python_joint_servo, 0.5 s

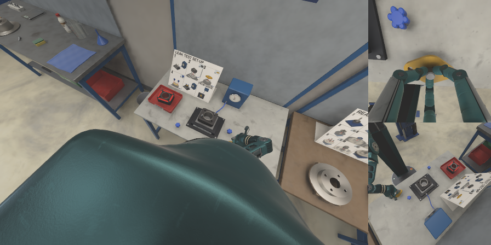R joints 32 21 64 39 -93 79, 456 -156 71, 0 0 -100, -37 -93 0, 13, tips 0 -13 152, 14 8 151, -13 7 152. Torso joints 811. Base. Camera 83 32 903, 36 23 -90, 53 -85 0
arm.servo_j([0.567, 0.370, 1.113, 0.687, -1.623, 1.374])
arm.gripper.move(0.013)
arm.move_thumb(0.000, -0.013, 0.152)
arm.move_index(0.014, 0.008, 0.151)
arm.move_middle(-0.013, 0.007, 0.152)
torso.move(0.811)
base.move(0.000, 0.000, 0.000)

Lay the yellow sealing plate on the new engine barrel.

arm.servo_j([0.408, 0.346, 1.300, 0.698, -1.755, 1.470])
arm.gripper.move(0.019)
arm.move_thumb(0.000, 0.013, 0.136)
arm.move_index(-0.017, -0.010, 0.127)
arm.move_middle(0.018, -0.011, 0.127)
